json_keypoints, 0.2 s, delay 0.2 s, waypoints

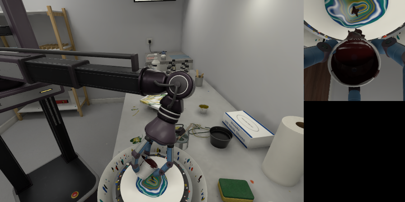R 837 162 172, -11 -48 -87, 75 -61 24, 48, tips 0 -31 146, 27 16 146, -29 17 147. Camera 1054 -43 541, -59 65 -47, 75 66 -3
{"arm": {"points": [850.2, 218.9, 276.7, 811.4, 182.2, 164.1, 862.4, 140.9, 180.2], "thumb": [0.0, -31.1, 146.1], "index": [27.0, 15.7, 146.2], "middle": [-28.6, 16.5, 146.7]}}

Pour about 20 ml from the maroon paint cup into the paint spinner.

{"arm": {"points": [851.9, 227.6, 281.9, 817.3, 178.6, 174.8, 857.1, 147.4, 189.1], "thumb": [0.0, -25.4, 144.3], "index": [18.0, 10.7, 143.3], "middle": [-19.5, 11.6, 144.0]}}
